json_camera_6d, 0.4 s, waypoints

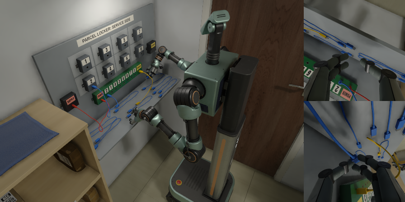R -31 -211 1764, -54 84 10, 52 42 -74, 1, tips 0 -10 144, 12 15 147, -12 1 142. L -129 103 1416, -50 12 86, -41 84 -36, 26, tips 0 22 145, 12 -22 147, -12 -21 146. Base. Camera 1849, -5 -78 -62
{"right": {"position": [-0.031, -0.211, 1.764], "rotation": [0.662, 0.345, 0.665, 0.524, 0.420, -0.741], "gripper": 0.001, "thumb": [0.000, -0.010, 0.144], "index": [0.012, 0.015, 0.147], "middle": [-0.012, 0.001, 0.142]}, "left": {"position": [-0.129, 0.103, 1.416], "rotation": [0.760, 0.534, 0.371, -0.412, 0.837, -0.361], "gripper": 0.026, "thumb": [0.000, 0.022, 0.145], "index": [0.012, -0.022, 0.147], "middle": [-0.012, -0.021, 0.146]}, "base": [0.000, 0.000, 0.000]}

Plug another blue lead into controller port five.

{"right": {"position": [0.001, -0.244, 1.708], "rotation": [0.476, 0.201, 0.856, 0.708, 0.490, -0.509], "gripper": 0.000, "thumb": [0.000, 0.010, 0.134], "index": [0.012, -0.012, 0.134], "middle": [-0.012, -0.006, 0.138]}, "left": {"position": [-0.130, 0.103, 1.416], "rotation": [0.760, 0.534, 0.371, -0.412, 0.837, -0.361], "gripper": 0.026, "thumb": [0.000, 0.022, 0.145], "index": [0.012, -0.022, 0.146], "middle": [-0.012, -0.021, 0.146]}, "base": [0.000, 0.000, 0.000]}
